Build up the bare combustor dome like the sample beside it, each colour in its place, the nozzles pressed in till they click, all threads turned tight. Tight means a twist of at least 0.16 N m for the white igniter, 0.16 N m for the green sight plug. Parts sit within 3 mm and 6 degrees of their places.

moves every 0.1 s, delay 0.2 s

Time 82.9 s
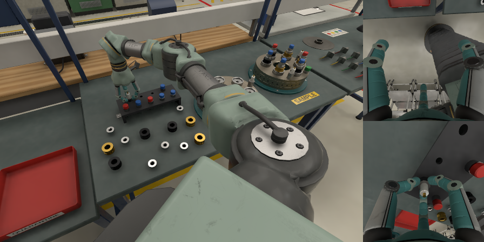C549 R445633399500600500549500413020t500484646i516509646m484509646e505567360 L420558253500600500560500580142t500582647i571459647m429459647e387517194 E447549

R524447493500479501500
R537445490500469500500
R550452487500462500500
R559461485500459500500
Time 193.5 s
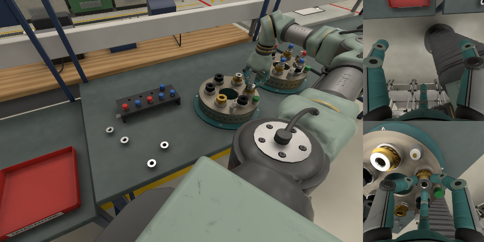C549 R580618402500600500547500412035t500476646i524512646m480514646e602553335 L419558253500600500560500580142t500582647i571459647m429459647e386517194 E447549

R469463477
R456471469t500498500i500501500
R446484463e501502499
R441495460
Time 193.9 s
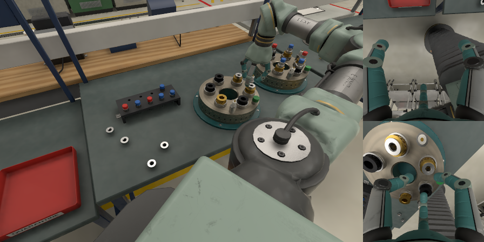C549 R572607397500600501547500412050t500468647i529516647m472517647e604551334 L419558253500600500560500580142t500582647i571459647m429459647e386517194 E447549

R439503459499500501500
R439509459
R439513459
R440515459
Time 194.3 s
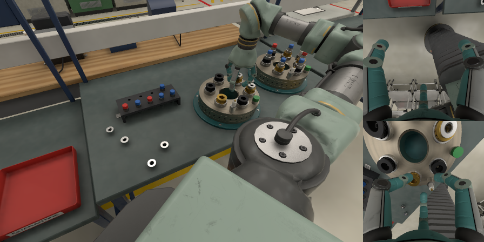C549 R552607385500600500547500412050t500467646i529516646m472517647e603552335 L419558253500600500560500580142t500582647i571459647m429459647e386517194 E447549

R441518459
R441520459
R442522460
R442523460
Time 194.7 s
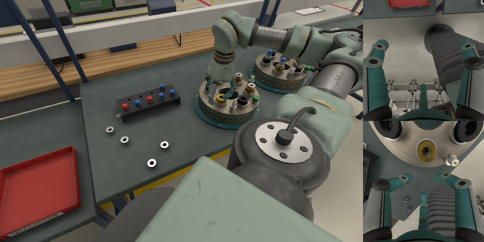C549 R533613372500600500548500412050t500467646i529516646m472517647e596553342 L419558253500600500560500580142t500582647i571459647m429459647e386517194 E447549

R442524461
R443526461
R444528461e445509533
R444529461e439509532
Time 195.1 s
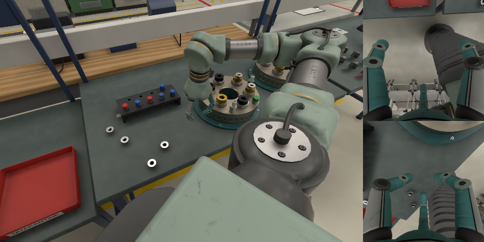C549 R514621359500600500548500412050t500467646i529516646m472517647e583556352 L419558253500600500560500580142t500582647i571459647m429459647e386517194 E447549

R447529464e436512527
R452529467
R462526473
R473522480
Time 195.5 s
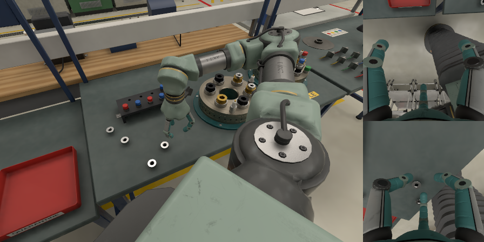C549 R496632348500600500548500412050t500467646i529516646m472517647e564560361 L420558253500600500560500580142t500582647i571459647m429459647e386517194 E447549

R484516487
hold
hold
hold
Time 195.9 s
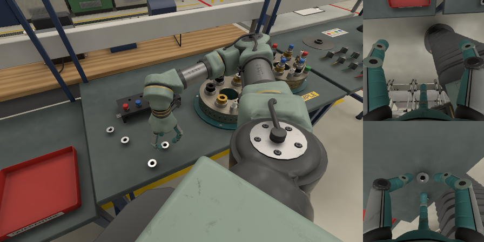C549 R489638343500600500547500412050t500467646i529516646m472517647e554564364 L420558253500600500560500580142t500582647i571459647m429459647e386517194 E447549

hold
R500505500t500504500i497498500m504497500
R500512501i496498500
R500516500t500504500m504497500
R500514500t500504500i496498500m505497500
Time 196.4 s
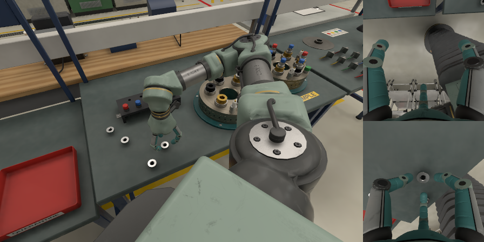C549 R489639343500600500547500412047t500469646i527516646m473516647e554565364 L420558253500600500560500580142t500582647i571459647m429459647e386517194 E447549

R500510499t500504500i496498500
R500506499t500504500i496498500m505497500
Rt500504500i496498500m505497500
Rt500504500i496498500m505497500
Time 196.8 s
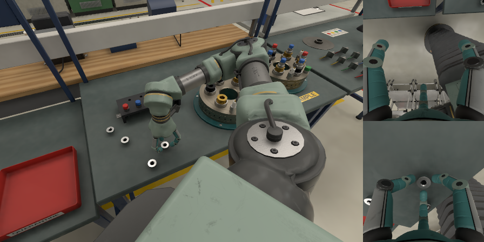C549 R489644343500600500547500412036t500474646i523513646m478513647e553567363 L420558253500600500560500580142t500582647i571459647m429459647e386517194 E447549

Rt500504500i496498500m505497500
Rt500502500i501500500m500500499
Rt500511495i486492493m515492492
Rt500522489i472484482m528484481
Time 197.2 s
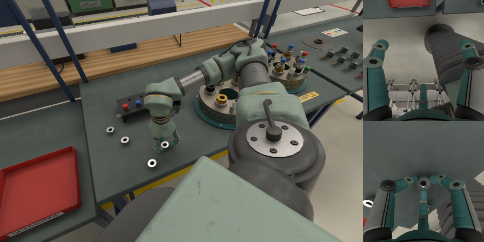C549 R488645343500600500547500412029t500478647i521512647m481510647e553567363 L420558253500600500560500580142t500582647i571459647m429459647e386517194 E447549

Rt500529482i463479471m537479470
Rm536480471
R501494499m535480472
R502486500
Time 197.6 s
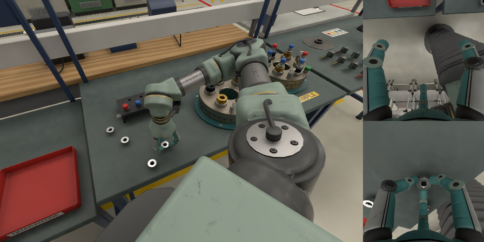C549 R489645343500600500547500412025t500480645i519511646m484510646e553567363 L420558253500600500560500580142t500582647i571459647m429459647e386517194 E447549

R506475507t500527484
R514465517500499500500
R522460528500497500500
R530460536500494500500
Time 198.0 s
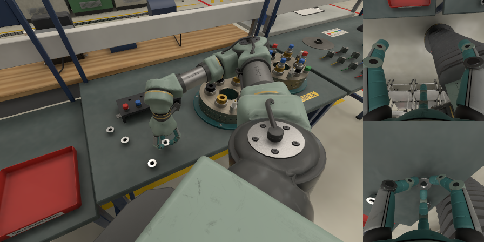C549 R490639345500600500548500412025t500480645i519511646m483510646e557564363 L420558253500600500560500580142t500582647i571459647m429459647e386517194 E447549

R535463542500493500500
R537467546500492500500
R538470548501492499500
R538473549501492499500
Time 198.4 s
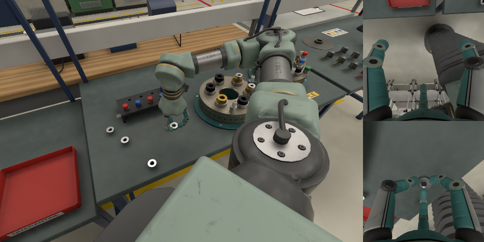C549 R500627359500600500554500416025t500480645i519511646m483510646e570558359 L420558253500600500560500580142t500582647i571459647m429459647e386517194 E447549

R539475549501492499500
R539476550500492500500
R540478550500492500500
R540480551500492500500
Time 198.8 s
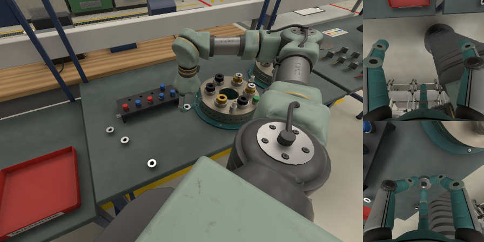C549 R513619375500600500561500421025t500480645i519511646m483510646e580556354 L420558253500600500560500580142t500582647i571459647m429459647e386517194 E447549

R541482551501492500500
R541483551501492500500
R541485551501492500500
R541487552501492499500
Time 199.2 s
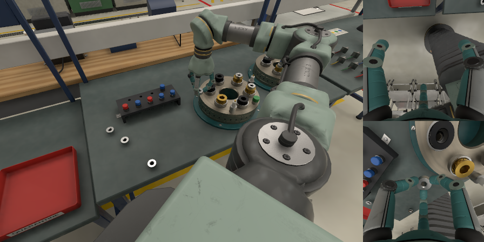C549 R526613393500600500567500426025t500480645i519511646m483510646e583555352 L420558253500600500560500580142t500582647i571459647m429459647e386517194 E447549

R541490552501492499500
R541492552501492499500
R539498548501492500500i463481472m535480472
R536504543501494500500
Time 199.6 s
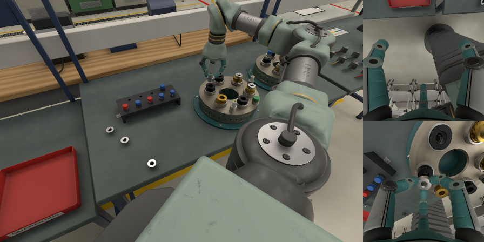C549 R539610410500600500574500432025t500480645i519511646m483510646e581555353 L419558253500600500560500580142t500582647i571459647m429459647e386517194 E447549

R527510533501496500500
R517513520e482500509 Le500500501
R509512509501499499500
hold
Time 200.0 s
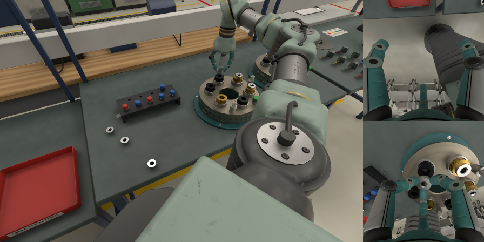C549 R549613423500600500577500437025t500480645i518512646m483510646e574555356 L419558253500600500560500580142t500582647i571459647m429459647e386517194 E447549

hold
hold
hold
Ri464478472m536481472
hold
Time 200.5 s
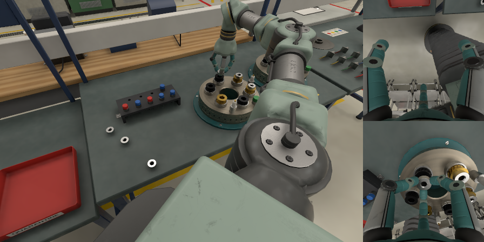C549 R550615424500600500578500437025t500480645i518512646m483510646e574555357 L419558253500600500560500580142t500582647i571459647m429459647e386517194 E447549

hold
hold
R500498497
hold
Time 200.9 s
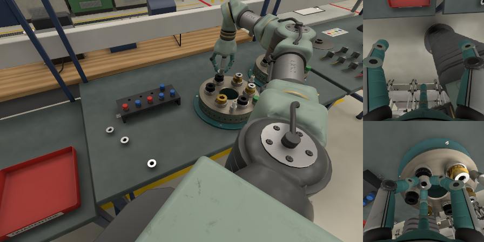C549 R550615424500600500578500437025t500480645i519512646m484510646e574555357 L419558253500600500560500580142t500582647i571459647m429459647e386517194 E447549

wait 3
R499499498
R498500498
R498501498
R499502498
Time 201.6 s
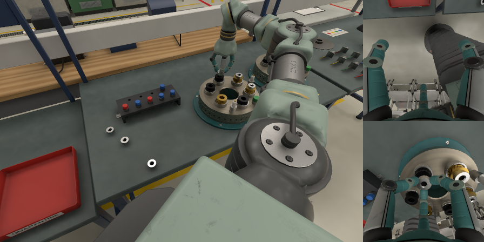C549 R549616424500600500577500437025t500480645i519512646m484510646e574555357 L419558253500600500560500580142t500582647i571459647m429459647e386517194 E447549

R500502498500503500500
R500502498500507500500
R500503499500512500500
R500504499500517500500
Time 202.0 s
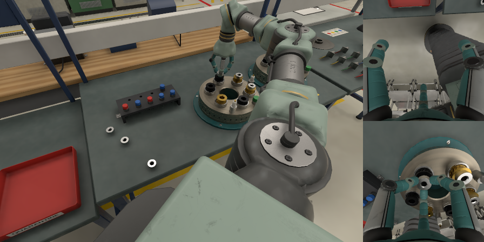C549 R549617423500600500576500435025t500480645i519512646m484510646e574555357 L419558253500600500560500580142t500582647i571459647m429459647e386517194 E447549

R500504499500521500500
R501505499500523500500
R501507499500521501500
R501508500500517501500t500526485i463480472m534479473
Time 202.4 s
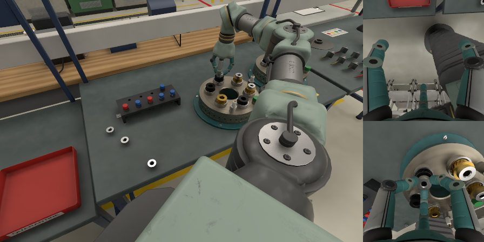C549 R549618424500600500560500420025t500480645i520511646m485511646e573556358 L420558253500600500560500580142t500582647i571459647m429459647e386517194 E447549

R502507500500511500500
hold
hold
hold
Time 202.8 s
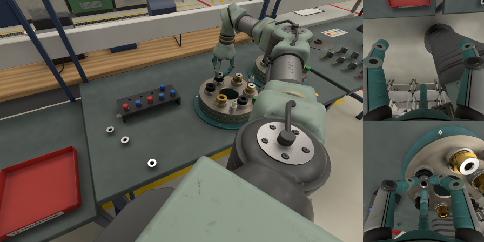C549 R549619425500600501548501412025t500480645i520511646m485511645e573556358 L420558253500600500560500580142t500582647i571459647m429459647e386517195 E447549

Ri462481471m533479473
hold
R501503499t500514493i478490488m518488489
R500500498t500499500i500499500m501500500
R500499498t500499500i501500500m499501500
Rt500498500i502501500m498501500
R500494499t500497500i502501500m497501500
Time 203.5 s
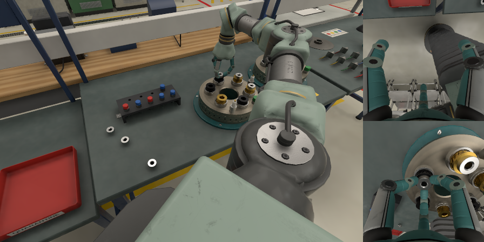C549 R549619424500600500547500412028t500479645i521511646m484511646e573556358 L420558253500600500560500580142t500582647i571459647m429459647e386517195 E447549

R500485498t500492500i506504500m490505500
R497472494t500490501i507504500m487506501
R491458485t500493501i505503500m490504501
R483453474m495501501
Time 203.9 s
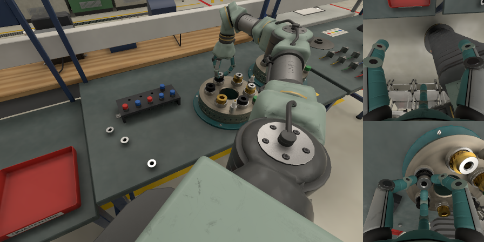C549 R549617424500600500547500412039t500473645i525514646m478514646e574555357 L419558253500600500560500580142t500582647i571459647m429459647e386517194 E447549

R474457461m499500500
R467468451t500499500
R463479444
R461489441
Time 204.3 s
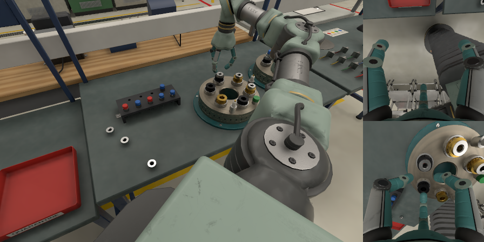C549 R543603416500600501547501412050t500468646i529516646m471517647e579553354 L419558253500600500560500580142t500582647i571459647m429459647e386517194 E447549

R459497440
R459502440
R459507439
R460510440
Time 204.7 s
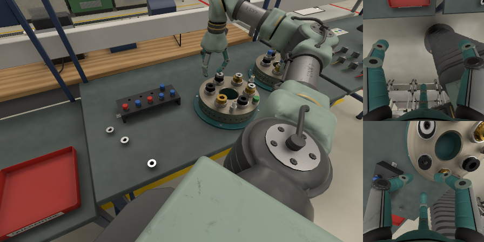C549 R530600397500600501547501412050t500467646i529516646m471517646e583554352 L419558253500600500560500580142t500582647i571459647m429459647e386517194 E447549

R460512440
R460514441
R460516441
R461519442e475499514 Le500500500
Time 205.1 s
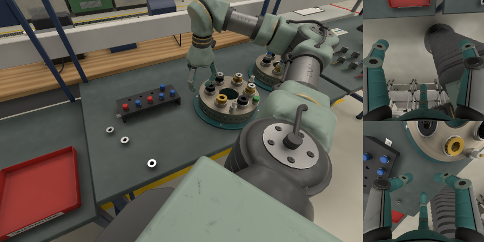C549 R517604378500600501547501412050t500467646i529516646m471517646e581554353 L420558253500600500560500580142t500582647i571459647m429459647e386517194 E447549

R461520442
R462522443
R462523443
R463526444
